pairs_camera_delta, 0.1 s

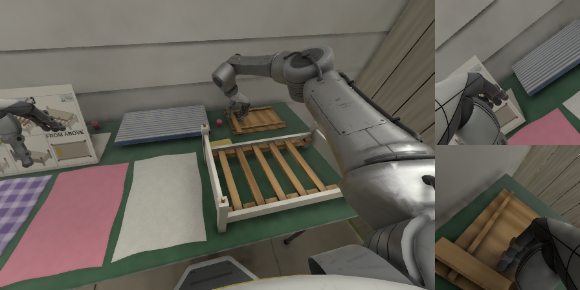R 101 -151 803, -12 71 70, 97 -6 23, 35, tips 12 8 134, 25 56 134, 7 63 137, -12 57 130. L -435 -7 388, 0 69 72, 21 70 -68, 104, tips 9 10 133, 25 -112 135, 6 -113 135, -11 -113 131. Base. Head -12 46. Camera 508, 0 -69 -72

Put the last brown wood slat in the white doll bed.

R: position x=-1 y=+5 z=+6 rotation rx=+0.1 ry=+0.0 rz=+0.0 grip=-1 thumb thumb_x=+0 thumb_y=+0 thumb_z=+0 index index_x=+0 index_y=+0 index_z=-1 middle middle_x=+0 middle_y=-1 middle_z=+0 ring ring_x=+0 ring_y=+0 ring_z=+0 | L: position x=+0 y=+0 z=+0 | base forward=+0 left=+0 turn_left=+0.0 | head pan=+0.1 tilt=+0.0
